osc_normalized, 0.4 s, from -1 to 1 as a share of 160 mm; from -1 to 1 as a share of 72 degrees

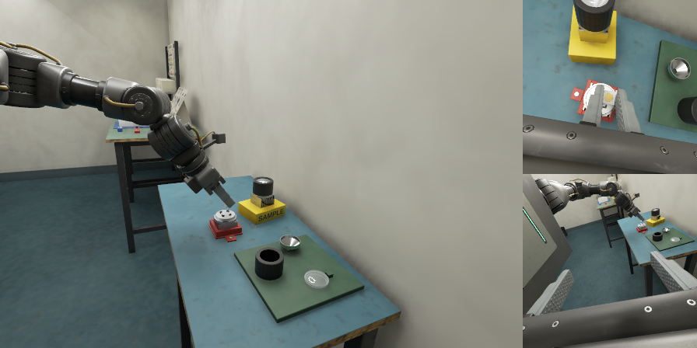R 331 -69 306, -15 96 -22, 99 15 -2, 110. L 449 655 92, 58 17 -80, 29 -96 0, 18. Camera 385 27 391, 22 92 -34, 98 -21 5

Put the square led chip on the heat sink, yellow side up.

[0.000, 0.000, 0.000, 0.000, 0.000, 0.000, -1.00, -0.027, 0.039, -0.101, -0.002, 0.001, -0.059, 0.76]
